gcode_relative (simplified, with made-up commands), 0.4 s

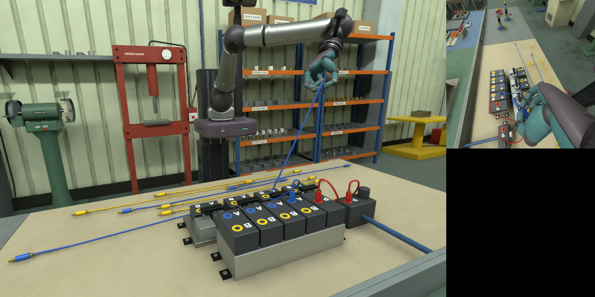R 653 98 1198, 58 -5 -81, -47 -84 -28, 0, tips 18 38 105, 18 58 108, 7 46 62, -10 43 55, -22 42 50. Base. Camera 1193 -436 1212, -90 35 -25, 37 93 -3

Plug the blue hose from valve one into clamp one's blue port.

G91 G1 X13.0 Y9.9 Z-79.6 A-7.6 B-6.4 C6.0 S0.0
M100 (index) -0.2 -0.3 -1.1
